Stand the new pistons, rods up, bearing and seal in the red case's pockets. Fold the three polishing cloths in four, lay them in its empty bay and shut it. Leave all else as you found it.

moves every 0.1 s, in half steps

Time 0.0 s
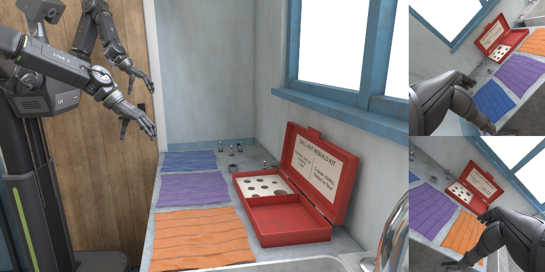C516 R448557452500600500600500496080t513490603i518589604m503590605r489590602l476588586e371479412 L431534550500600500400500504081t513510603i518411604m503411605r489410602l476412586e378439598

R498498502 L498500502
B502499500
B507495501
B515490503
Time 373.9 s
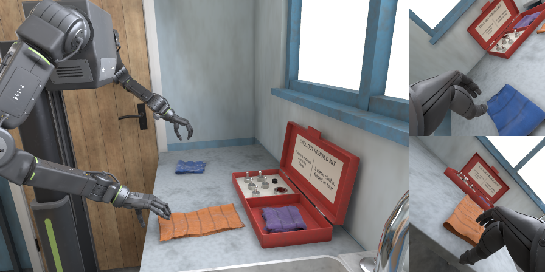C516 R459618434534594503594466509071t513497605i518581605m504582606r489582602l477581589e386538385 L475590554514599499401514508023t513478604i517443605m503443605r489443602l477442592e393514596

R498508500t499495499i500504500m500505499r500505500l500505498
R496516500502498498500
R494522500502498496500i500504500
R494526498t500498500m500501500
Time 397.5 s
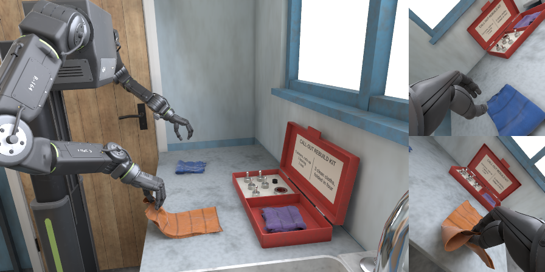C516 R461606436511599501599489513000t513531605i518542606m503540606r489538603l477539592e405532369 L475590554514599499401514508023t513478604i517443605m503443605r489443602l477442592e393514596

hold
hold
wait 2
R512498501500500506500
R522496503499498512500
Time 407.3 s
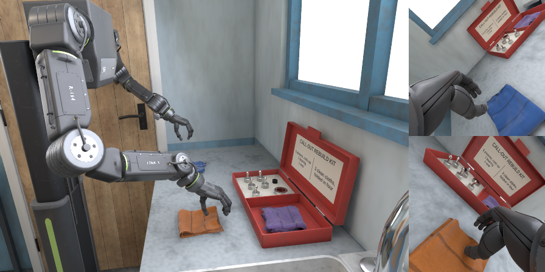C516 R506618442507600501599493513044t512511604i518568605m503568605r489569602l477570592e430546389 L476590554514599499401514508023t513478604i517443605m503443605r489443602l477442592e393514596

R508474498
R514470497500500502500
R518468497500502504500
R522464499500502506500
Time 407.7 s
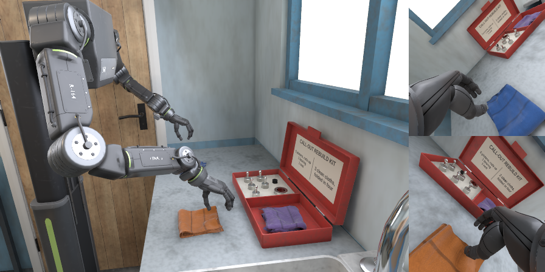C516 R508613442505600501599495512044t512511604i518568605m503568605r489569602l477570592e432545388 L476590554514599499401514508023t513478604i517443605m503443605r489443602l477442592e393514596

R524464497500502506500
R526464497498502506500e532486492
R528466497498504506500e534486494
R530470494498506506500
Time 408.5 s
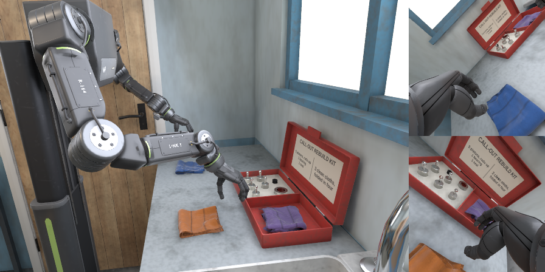C516 R518604440497600501600503504044t512511604i518568605m503568605r489569602l477570592e442542388 L476590554514599499401514508023t513478604i517443605m503443605r489443602l477442592e393514596

R542492490500518508500
R536494492500516508500
R528494493498512506500
R516496495500508504500
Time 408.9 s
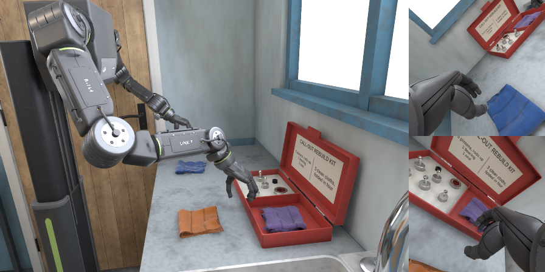C516 R525603439492600501600508494044t512511604i518568605m503568605r489569602l477570592e447542392 L476590554514599499401514508023t513478604i517443605m503443605r489443602l477442592e393514596

hold
hold
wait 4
Rt500499501i500502501
Rt500494501i500507501m500503500r500495499l500499500
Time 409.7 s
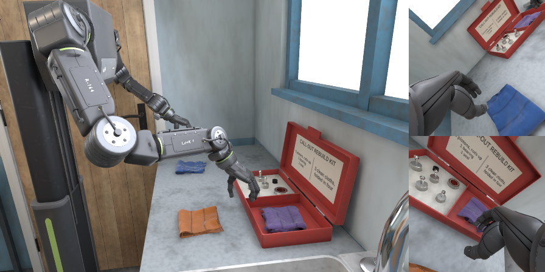C516 R526603439491600501599509493045t512510604i518568605m503568605r489569602l477570592e448542393 L476590554514599499401514508023t513478604i517443605m503443605r489443602l477442592e393514596

Rt500487501i501514501m501510501r501478490l502486498
Rt500483499i501514500m501517501r502468473l505468486
Rt500485498i502513498m502517500r502473462l505466468
Rr501488466l503479464
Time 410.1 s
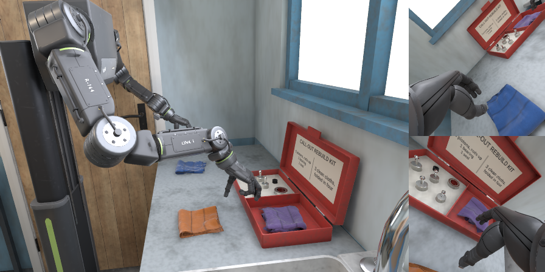C516 R526603439491600501599509493079t512493604i519586605m505585606r491536575l481537576e448542393 L476590554514599499401514508023t513478604i517443605m503443605r489443602l477442592e393514596

Rr501498482l500496476
Rl500501489
Rr500500498
R502500502500498498500t500505502i500494501m500495500l501500498
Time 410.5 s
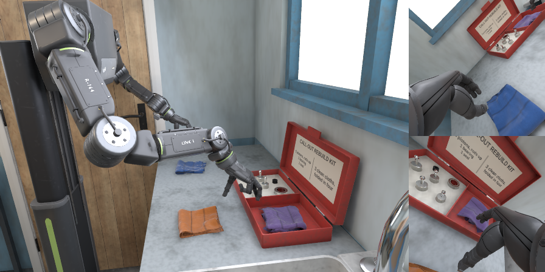C516 R526603439491600501599509493080t512489603i520588605m506589606r492534556l482533551e448542393 L476590554514599499401514508023t513478604i517443605m503443605r489443602l477442592e393514596

R510502505500498496500t500511502i500489501m500489500
R517502509500496494500t500511501i500489500m500489500
R521504511500494492500t500512500i500493499m500489500
R523504515499492490500t500509499i500492499m500489499
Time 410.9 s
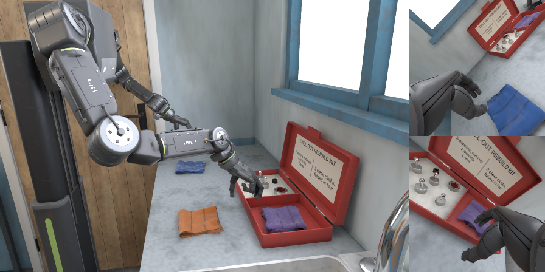C516 R529604440495600501600505495058t512504605i520575605m505575606r491534556l482533551e449542395 L476590554514599499401514508023t513478604i517443605m503443605r489443602l477442592e393514596

R523504515499492490500t500510500i500489500m500488500
R525504515499492490500t500512500i500488500m500488500
R525504515499494490500t500511500i500488500m500488500
R525504515499494490500t500510500i500495500m500495500
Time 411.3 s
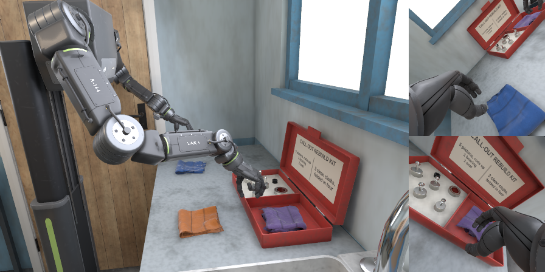C516 R534605443500600500600500500030t512517605i520560605m505560605r491534556l482533551e451542398 L476590554514599499401514508023t513478604i517443605m503443605r489443602l477442592e393514596

R525504515499494490500t500503500i500495500m500495500
R523506515499492490500t500503500
R521508513499492490500t501504499i500496499m500497499r500500499l500500499
R519510511499494490500t501513496i499493498m500493497r500500498l500500498
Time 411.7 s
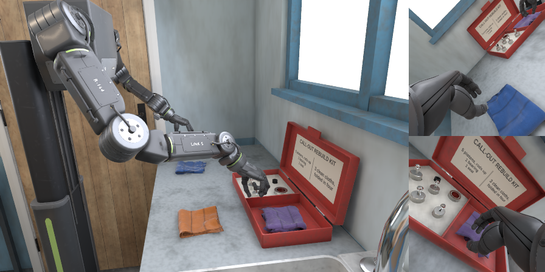C516 R538606445505600500600495503023t513521604i520557605m505556605r491534556l482533550e453543401 L476590554514599499401514508023t513478604i517443605m503443605r489443602l477442592e393514596

R517510509502494492500t500501500i499500500m500501500r501500500l500500499
R512512507502496492500i500502501m500502501r500500501
R512512505502496494500r500500501l500500501
R510514505500496494500
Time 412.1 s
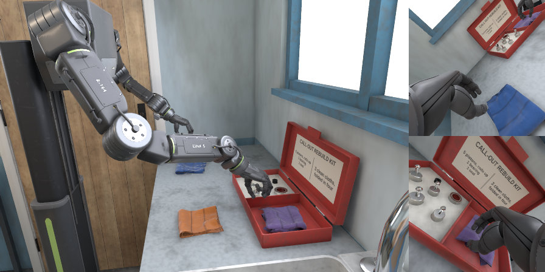C516 R541608447510599501599490506021t512523604i520556605m505556605r492534556l482533550e454543404 L476590554514599499401514508023t513478604i517443605m503443605r489443602l477442592e393514596

R510514505500496494500
R508514504500496494500
R508514504502496494500
R508510504
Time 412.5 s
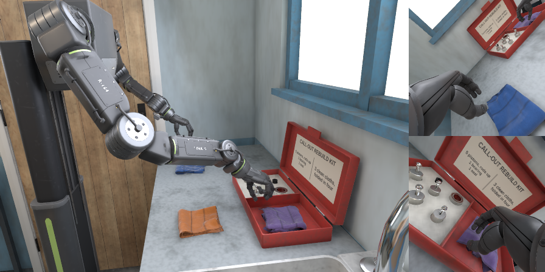C516 R543611448513599501599487509021t512522604i520556605m505556605r492534556l482533550e455543406 L476590554514599499401514508023t513478604i517443605m503443605r489443602l477442592e393514596

R504506502
hold
hold
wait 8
R498506498
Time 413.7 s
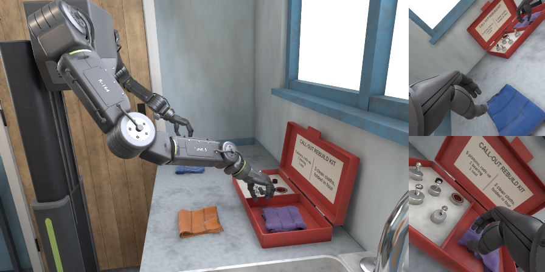C516 R544612448514599501599486509021t512522604i520556605m505556605r492534556l482533550e456543407 L476590554514599499401514508023t513478604i517443605m503443605r489443602l477442592e393514596

R498512498
R500518498
R500520498
R500522498
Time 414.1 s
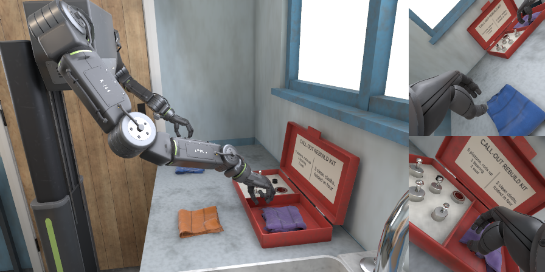C516 R544614448514599501599486509021t512522604i520556605m505556605r492534556l482533550e456543409 L476590554514599499401514508023t513478604i517443605m503443605r489443602l477442592e393514596

R498522498
R498520498
R498520498500498500500
R498518498
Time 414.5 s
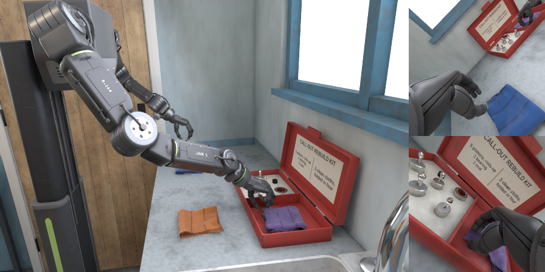C516 R544618448514599501599486510021t512522604i520556605m505556605r492534556l482533550e457544412 L476590554514599499401514508023t513478604i517443605m503443605r489443602l477442592e393514596

R498514498
R500510498
R500510498
R500510498
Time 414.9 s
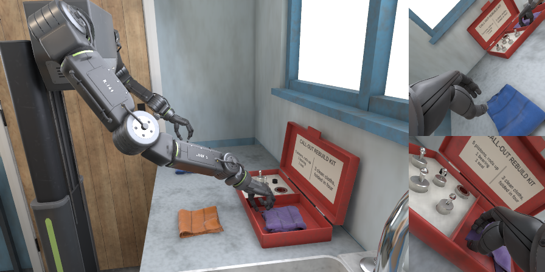C516 R544621448514599501599486510021t512522604i520556605m505556605r492534556l482533550e457543414 L476590554514599499401514508023t513478604i517443605m503443605r489443602l477442592e393514596

R498510498
hold
R498502498
hold
hold
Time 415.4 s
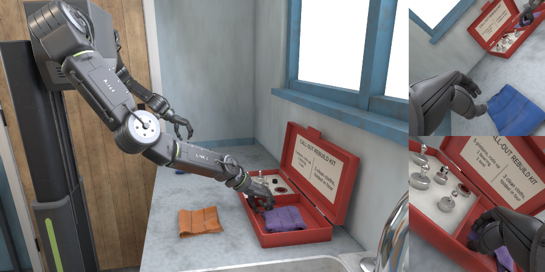C516 R544622448514599501599486510021t512522604i520556605m505556605r492534556l482533550e458543415 L476590554514599499401514508023t513478604i517443605m503443605r489443602l477442592e393514596

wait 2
Ri500499500
R502498498t500502500m500499500
R504498500t501508498i500496499m500497499r500500499l500500499
R506498500t501513496i499494498m500494498r500500497l501500498
R506500500t501511497i499494498
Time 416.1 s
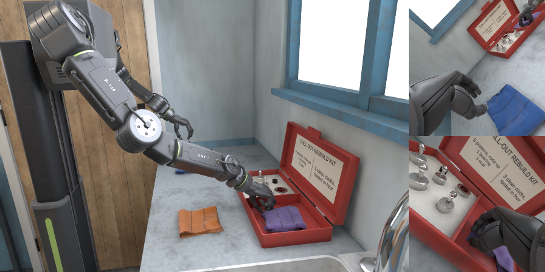C516 R545622448514599501599486510007t513532602i519551604m505552604r492534554l482533549e458543416 L476590554514599499401514508023t513478604i517443605m503443605r489443602l477442592e393514596

R506500500t499496502i501501501m500500501r500500501l500500501
R506498500t499495503i501500502m500498502
Rt499497502i501499501
R502498498t500503501i500495500m500495500
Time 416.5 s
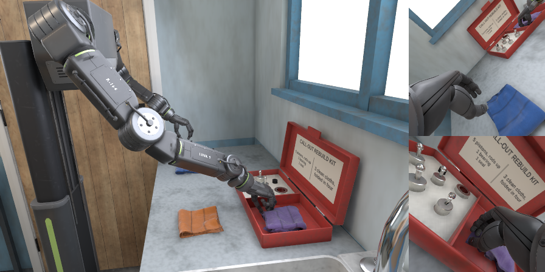C516 R546622449514599501599486510008t512529604i520550605m505550605r492534555l482533550e460542417 L476590554514599499401514508023t513478604i517443605m503443605r489443602l477442592e393514596

Rt500504500i500494500m500495500
Rt500505500i500495500m500495500
Rt500505500i500494500m500495500
Rt500505500i500494499m500494500
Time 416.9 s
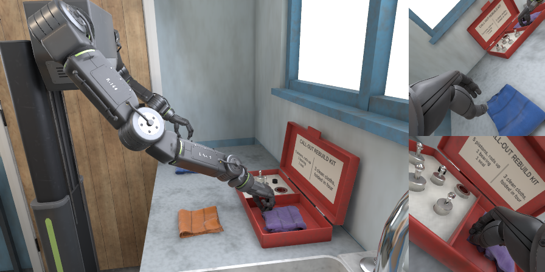C516 R546622448514599501599486510000t513534605i520544606m506544606r492534555l482533550e460542417 L476590554514599499401514508023t513478604i517443605m503443605r489443602l477442592e393514596

Rt500505500i500494499m500494500
Rt500506499
Rt501509497i498496498m499495497
Rt501517494i497493497m498492495r500500498l500500498
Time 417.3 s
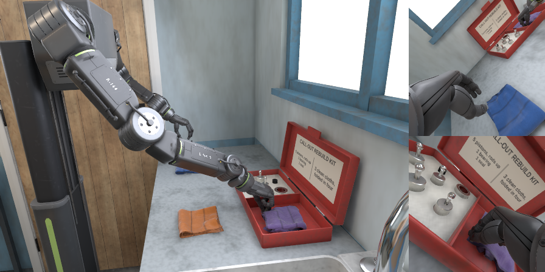C516 R546622448514599501599486510000t512535605i520539605m505541606r492534555l482533550e460542417 L476590554514599499401514508023t513478604i517443605m503443605r489443602l477442592e393514596

Rt502522491i496491496m498489494l501500498
Rr500500497
Rl501501498
Rr500500498
Rr500500498l500500498
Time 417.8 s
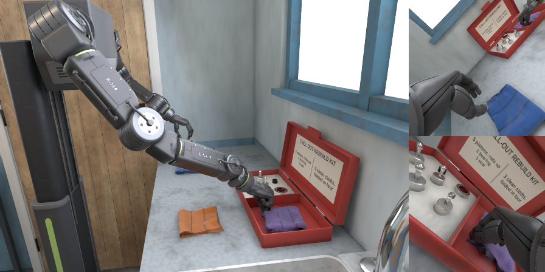C516 R546622448514599501599486510000t512536605i518539604m506540606r492534551l483534546e460542417 L476590554514599499401514508023t513478604i517443605m503443605r489443602l477442592e393514596

Rm498491494r500500498l500500498
R500494498r500500498
R500488498r500500498l500500498
R500484498r500501498
R498480498t503522491l500501498
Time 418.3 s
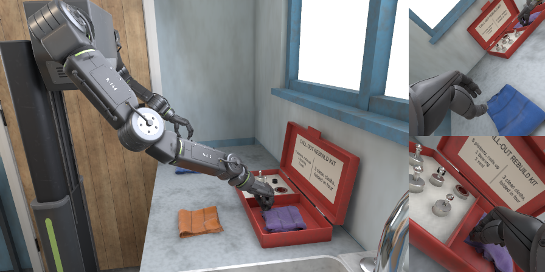C516 R546621448514599501599486510000t512536605i518539604m506540606r492534549l482534544e460542416 L476590554514599499401514508023t513478604i517443605m503443605r489443602l477442592e393514596

R498478498500500502500l500501499
R498478498r499501499
R498478498500502502500t501501499i502502501m499502500r499501500l500500501
R496478498500500502500r500500503l500499503e503494482
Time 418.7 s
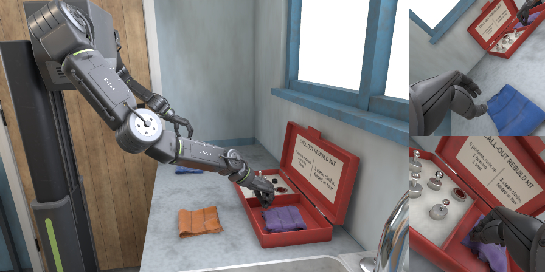C516 R546618448513599501599487510000t512535605i518540605m506540606r491535548l482534543e459542413 L476590554514599499401514508023t513478604i517443605m503443605r489443602l477442592e393514596

R496478498500500502500t501502499r500499505l500499504e505494482
R498478496500500502500t501504499m500499499r500499505l501499504
R498478498
R500480498500500502500r500500502l500500502
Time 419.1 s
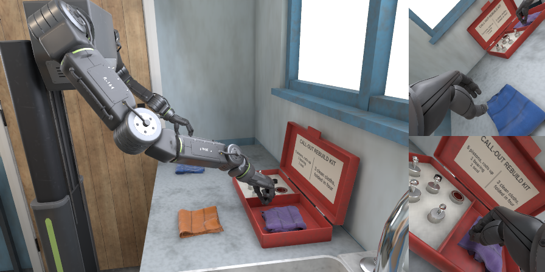C516 R546614448512599501599488510000t512536605i520542605m505542606r492534553l482533548e459541410 L476590554514599499401514508023t513478604i517443605m503443605r489443602l477442592e393514596

R498484496t500503499l500500501
Rl500500501
hold
hold
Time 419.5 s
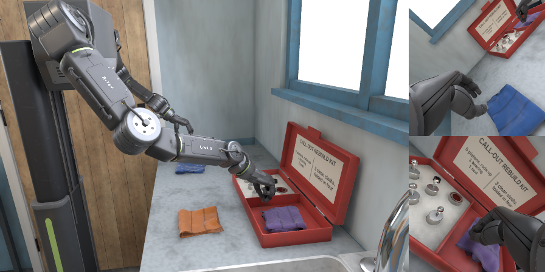C516 R546612448511599501599489510000t513535605i520542606m505542606r492534554l482533549e459541409 L476590554514599499401514508023t513478604i517443605m503443605r489443602l477442592e393514596

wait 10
Rt501502499m500499500
hold
Rt501503499
Ri500498499m499499499
hold
Rt500505499m500498499
Rt500506499r500500499l500500499
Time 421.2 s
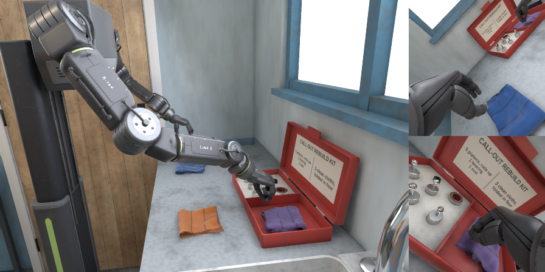C516 R546612448511599501599489510000t512536605i520542605m505542606r492534554l482533549e459541409 L476590554514599499401514508023t513478604i517443605m503443605r489443602l477442592e393514596

Rt500505499
Rt501503499m500499499
Rt501502499i499499500
hold
Ri499498499
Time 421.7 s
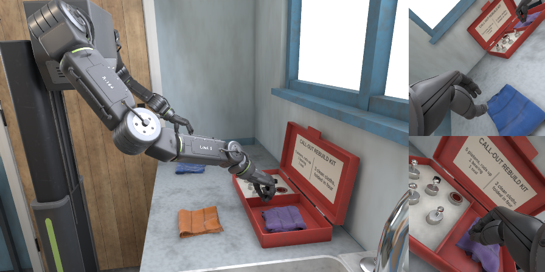C516 R546612448511599501599489510000t513536605i520542606m505542605r492534554l482533548e459541408 L476590554514599499401514508023t513478604i517443605m503443605r489443602l477442592e393514596

hold
Rr500500501
Rt501504498m500498499r500500501
Rr500500499
Rt501505498i499497499
Rl501500499
R500498498t500499500i500503501m500503500
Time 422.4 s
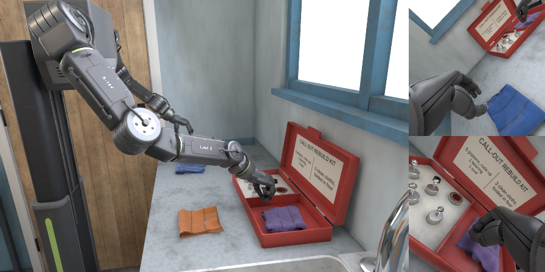C516 R546612448511599501599489510000t513536604i520542605m506542605r492534553l482533548e459541409 L476590554514599499401514508023t513478604i517443605m503443605r489443602l477442592e393514596

R502498498t500484501i502515502m501517501r500500501l500500501
R504498498t500472500i500526500m501525501r500500502
R504498498t500474500i501523500m499524500
Rt500485499i499516498m499514499r500500502l500500501
